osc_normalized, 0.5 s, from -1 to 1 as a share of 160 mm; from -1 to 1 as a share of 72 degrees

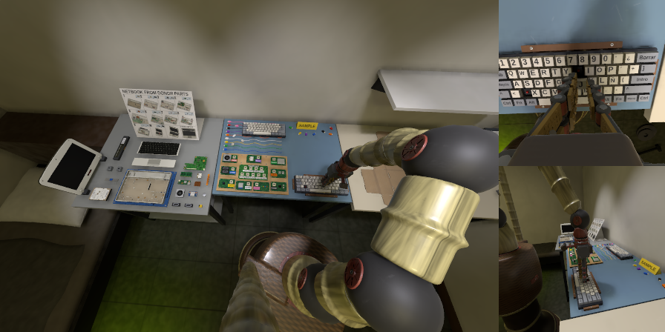R 516 -5 61, 0 0 -100, 40 -92 0, 14. Base. Camera 34 220 916, 40 21 -89, 46 -89 0

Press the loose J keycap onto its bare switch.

[0.002, 0.004, -0.039, 0.002, 0.002, -0.003, 0.85, 0.000, 0.000, 0.000]
